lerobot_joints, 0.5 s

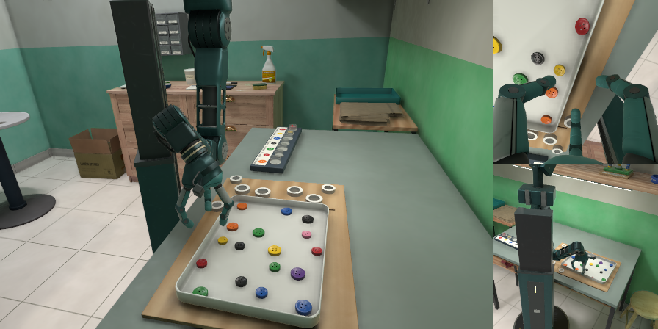R joints 117 7 126 44 -114 128, 4 -304 80, 0 0 -100, -78 63 0, 73, tips 0 -45 152, 39 22 153, -39 22 153. Torso joints 749. Base. Camera -19 -975 509, 17 90 -41, 98 -21 -4
{"j1.pos": 116.8, "j2.pos": 6.5, "j3.pos": 125.6, "j4.pos": 43.8, "j5.pos": -114.4, "j6.pos": 127.5, "grip.pos": 49, "thumb_x.pos": 0.0, "thumb_y.pos": -44.5, "thumb_z.pos": 152.4, "index_x.pos": 38.6, "index_y.pos": 22.3, "index_z.pos": 152.7, "middle_x.pos": -38.6, "middle_y.pos": 22.3, "middle_z.pos": 152.7, "t1.pos": 748.9, "forward.pos": 0.0, "left.pos": 0.0, "turn_left.pos": 0.0}

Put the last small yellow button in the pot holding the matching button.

{"j1.pos": 119.5, "j2.pos": 7.0, "j3.pos": 119.0, "j4.pos": 43.6, "j5.pos": -112.8, "j6.pos": 119.5, "grip.pos": 49, "thumb_x.pos": 0.0, "thumb_y.pos": -44.9, "thumb_z.pos": 152.6, "index_x.pos": 38.6, "index_y.pos": 21.8, "index_z.pos": 152.0, "middle_x.pos": -38.4, "middle_y.pos": 22.4, "middle_z.pos": 152.3, "t1.pos": 748.9, "forward.pos": 0.0, "left.pos": 0.0, "turn_left.pos": 0.0}
